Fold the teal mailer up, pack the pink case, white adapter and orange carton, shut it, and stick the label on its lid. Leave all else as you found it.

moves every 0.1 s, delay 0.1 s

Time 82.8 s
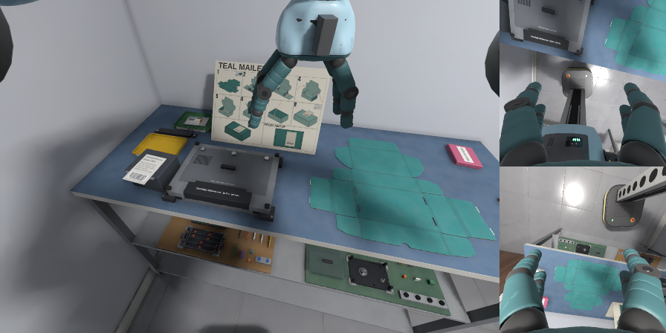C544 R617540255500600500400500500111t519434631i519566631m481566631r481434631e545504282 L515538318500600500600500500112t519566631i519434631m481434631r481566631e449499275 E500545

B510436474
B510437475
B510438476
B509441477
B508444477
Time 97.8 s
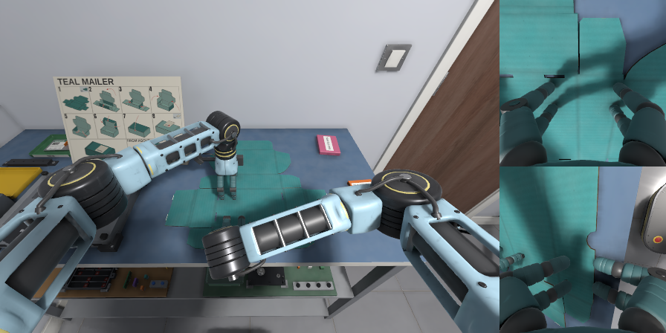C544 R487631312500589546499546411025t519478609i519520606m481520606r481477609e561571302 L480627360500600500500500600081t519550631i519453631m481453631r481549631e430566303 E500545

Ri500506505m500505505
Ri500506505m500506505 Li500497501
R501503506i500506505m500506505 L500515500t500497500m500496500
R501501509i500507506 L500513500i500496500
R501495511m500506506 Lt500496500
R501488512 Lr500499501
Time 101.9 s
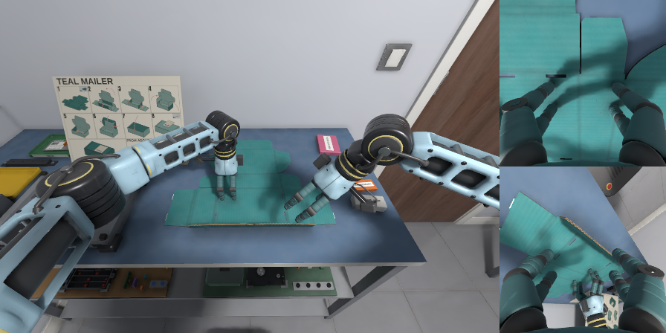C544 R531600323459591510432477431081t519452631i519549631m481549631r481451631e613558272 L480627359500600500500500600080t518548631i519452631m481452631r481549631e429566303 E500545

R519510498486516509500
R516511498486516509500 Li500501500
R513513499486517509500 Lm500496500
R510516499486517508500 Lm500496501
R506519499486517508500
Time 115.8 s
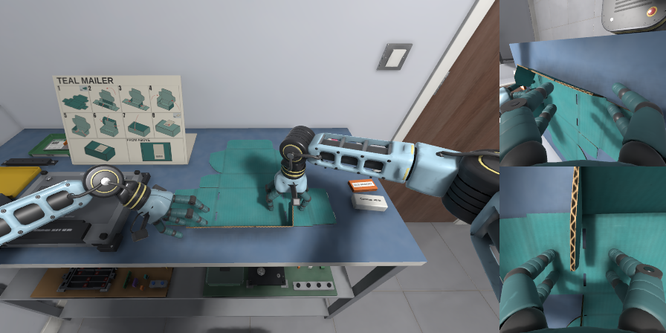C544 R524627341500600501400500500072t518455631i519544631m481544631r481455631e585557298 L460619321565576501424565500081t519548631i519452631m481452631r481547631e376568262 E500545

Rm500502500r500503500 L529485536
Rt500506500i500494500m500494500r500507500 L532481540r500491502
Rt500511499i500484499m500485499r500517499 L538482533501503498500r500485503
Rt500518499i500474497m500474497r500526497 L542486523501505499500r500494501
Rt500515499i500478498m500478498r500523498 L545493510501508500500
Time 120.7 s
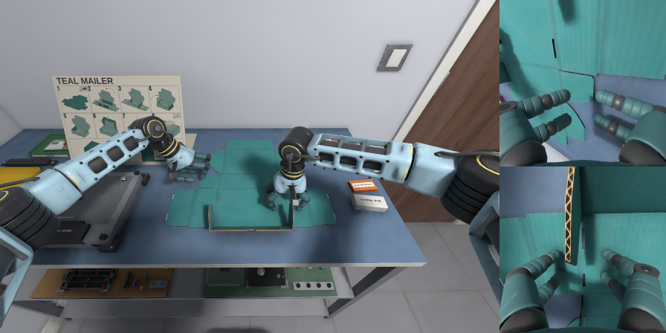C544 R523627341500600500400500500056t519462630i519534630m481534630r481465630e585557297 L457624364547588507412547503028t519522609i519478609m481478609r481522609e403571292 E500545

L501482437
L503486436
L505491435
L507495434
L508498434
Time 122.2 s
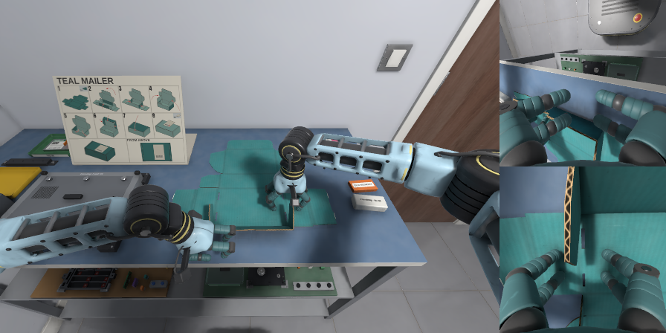C544 R524627341500600500400500500056t519462630i519534630m481535630r481464630e585557298 L481623303547588507412546503028t519522609i519478609m481478609r481522609e383572272 E500545

L518504526
L508502529
L503501528
L501501521
L501500511
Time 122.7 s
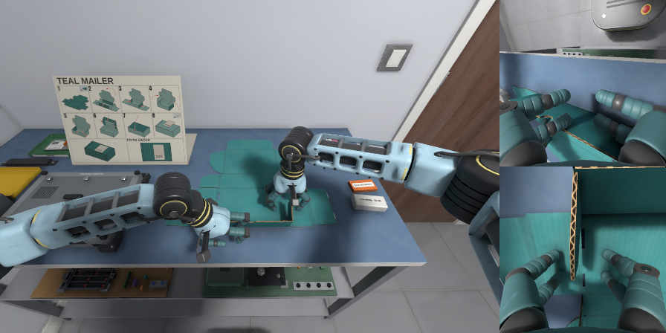C544 R524627341500600500400500500056t519462630i519534630m481535630r481464630e585557298 L487624313547588506412547503028t519522609i519478609m481478609r481522609e391576281 E500545

L500499498
L497497489
L487493486
L476489487
L462484491
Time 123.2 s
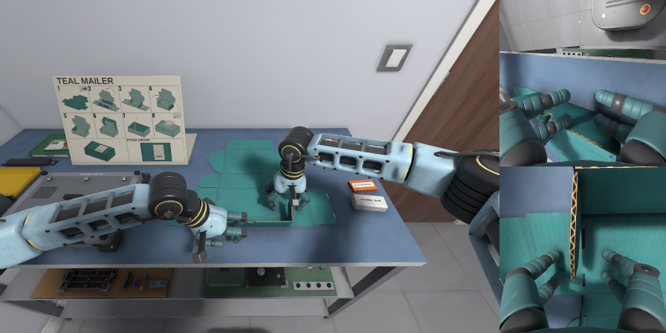C544 R523627341500600500400500500056t519462630i519534630m481535630r481464630e585557298 L485622311547588507412547503028t519522609i519478609m481478609r481522609e390575279 E500545

L452481495
L447480500
L449482507
L460487522
L472493537e498491500
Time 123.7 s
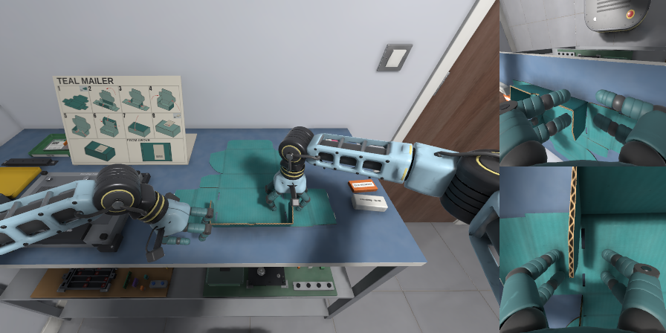C544 R524627341500600500400500500056t519462630i519534630m481535630r481464630e585557298 L465615311547588507412547503028t519522609i519478609m481478609r481522609e378566265 E500545

L484500552
L491503560
L495505564
L496506566
L497509566
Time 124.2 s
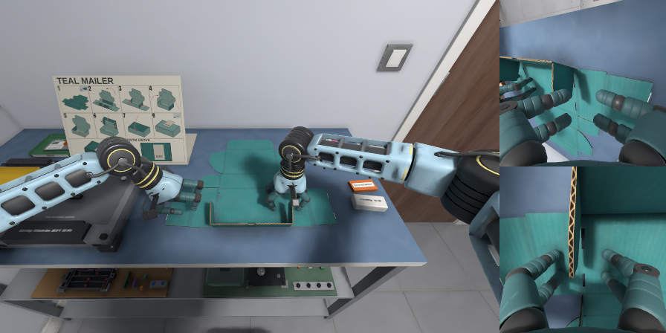C544 R524627341500600500400500500056t519462630i519534630m481535630r481464630e585557298 L458615335547588506412547503028t519522609i519478609m481478609r481522609e383567274 E500545

L498512565
L499517563
L501521562
L502526561
L503528557
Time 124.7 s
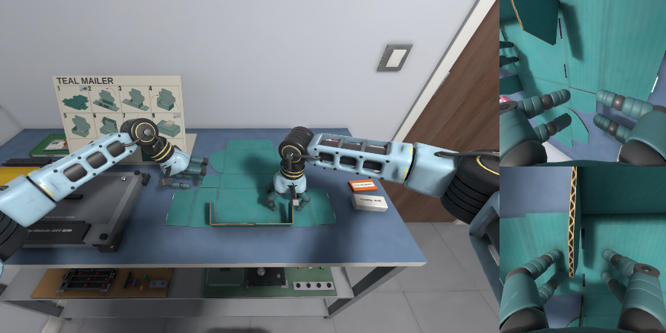C544 R524627341500600500400500500056t519462630i519534630m481535630r481464630e585557298 L457621358548588505412547503028t519522609i519478609m481478609r481522609e395570286 E500545

L503522540
hold
L502505508
hold
L501501502
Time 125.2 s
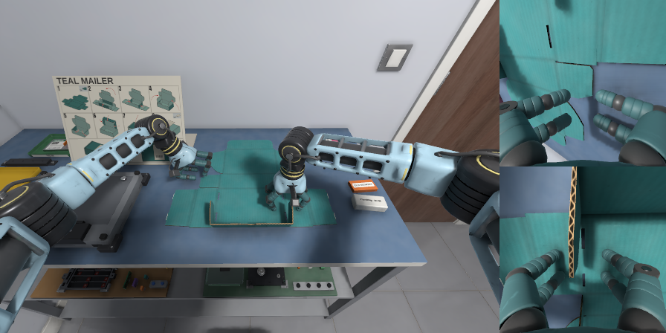C544 R524627341500600500400500500056t519462630i519534630m481535630r481464630e585557297 L458627370547588506412547503028t519522609i519478609m481478609r481522609e409572295 E500545

hold
hold
L504506501
L506510501
L509511501
L511508500
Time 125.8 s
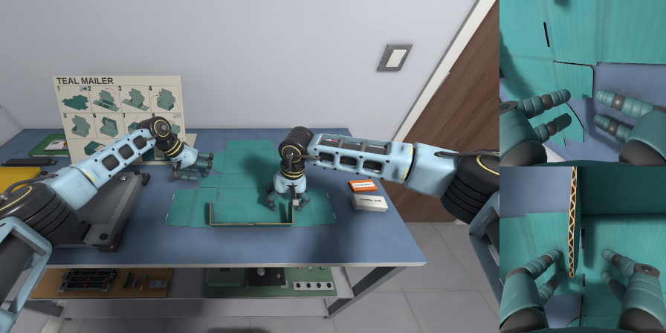C544 R524627341500600500400500500056t519462630i519534630m481535630r481464630e585557297 L459629371547588507412547503028t519522609i519478609m481478609r481522609e409572295 E500545

L512505500
L513501500
L511493501
L512484501t500500501
L516475501t500498500
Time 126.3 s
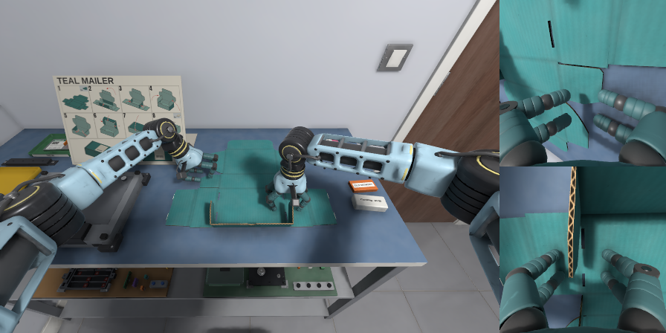C544 R524627341500600500400500500057t519461630i519534630m481535630r481464630e585557297 L462629371547588507411546503031t519525610i519478609m481478609r481522609e412573296 E500545

L523469501t500496499
L532470501t500495498
L540475501t500494498
L546488501t500495499
L547501501t500497501
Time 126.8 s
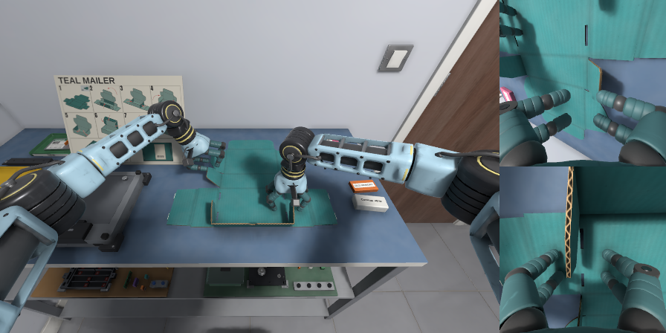C544 R524627341500600501400500500058t519460630i519535630m481536630r481463630e586557298 L471616371546588506411546503027t519521607i519478609m481478609r481522609e414568298 E500545

L544517501500499497500t500500502
L539528501500500494500t500504503
L533537501501500491500t500508503
L528536501501500488500t500506502
L518527501501500491500
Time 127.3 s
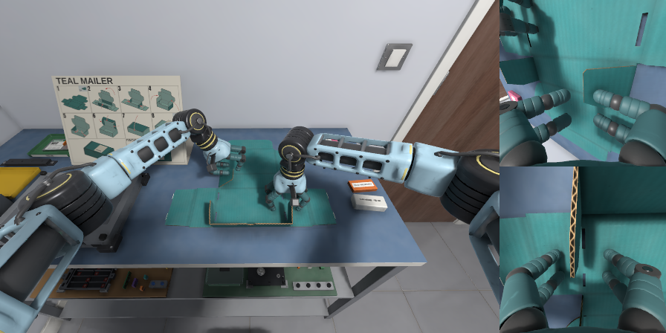C544 R523627341500600500400500500058t519462630i519537630m481538630r481464630e585557297 L486623371552585506414552503027t518521609i519478609m481478609r481522609e423571300 E500545

L509514501t500503501
L498496501501499503500
L490486501500499510500
L484482503500499515500
L480484504500499517500
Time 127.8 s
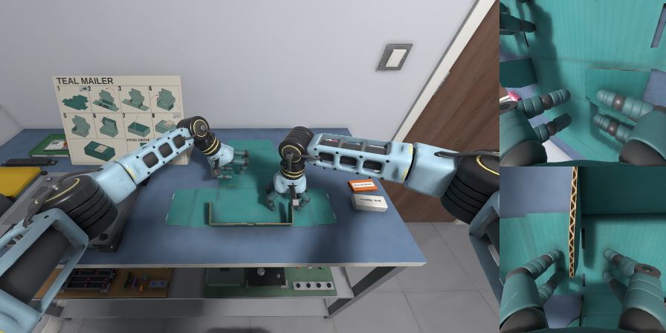C544 R523627341500600500400500500058t519462630i519536630m481537630r481463630e585557297 L487625371551585507414551503030t518524610i519478609m481478609r481522609e424573300 E500545

L480491506500499518500
L480496507500499519500t500495500i500505500m500505500r500495500
L480500507500498520500t500495499
L480502506501498521500t500494499i500505500m500505500r500495500
L482503505502498521500t500497498i500503499m500502499r500498499
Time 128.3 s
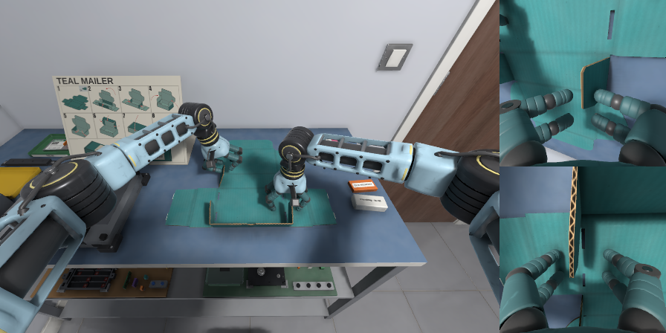C544 R523627341500600500400500500058t519462630i519536630m481537630r481463630e585557297 L478622373528596507404528502022t518520610i519482609m481481609r481518609e426566302 E500545

L483504505503498519500t500493496i500510494m500510494r500490494
L489503504502499514500t500497499i500504498m500504498r500496498
L494502502t500494496i500510494m500510494r500490494
Lt500501502i500496503m500496503r500504503
Lt500497503i500502504m500502504r500498504
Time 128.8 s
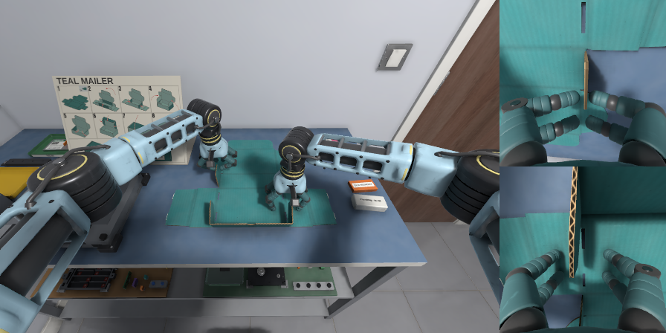C544 R523627341500600500400500500058t519462630i519536630m481537630r481463630e585557297 L472623374507599511400507500007t518513606i519490605m481490605r481510605e430563303 E500545

Lt500498503i500501504m500501504
Lt500496501i500503502m500503502r500497502
Lt500495500i500504501m500504501r500495501
Lt500495500i500505500m500505500r500495500
Lt500495500m500505500r500495500
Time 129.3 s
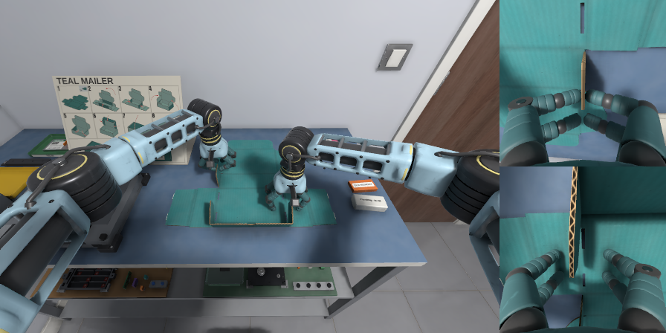C544 R523627341500600500400500500058t519462630i519536630m481537630r481463630e585557297 L472623374507599511400507500001t518509609i519492609m481491609r481508609e430563303 E500545

Lt500498498i500504497m500504497r500496497
Lt500493492i500513488m500511489r500489489
Lt500488487i500519479m500518480r500482480
Lt500487487i500520478m500518480r500482479
Lt500487489i500519480m500518482r500482481
